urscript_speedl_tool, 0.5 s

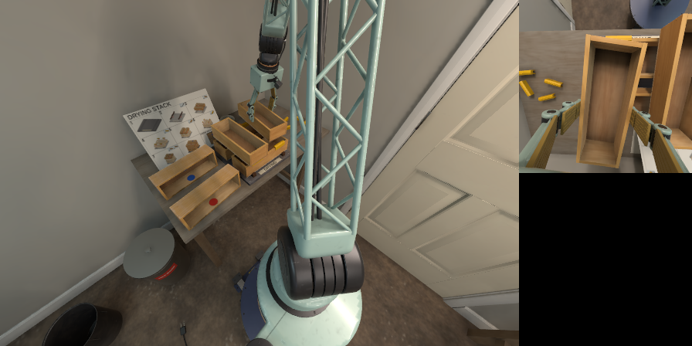R 9 495 835, -10 98 17, -81 2 -58, 110. Base. Camera 690, 0 76 65, 100 0 0

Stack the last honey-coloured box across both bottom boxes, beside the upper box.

speedl(in_tool([0.075, 0.045, -0.001, -0.04, 0.00, -0.24]), a=5)
rq_move(108)
set_base([0.000, 0.000, 0.000])
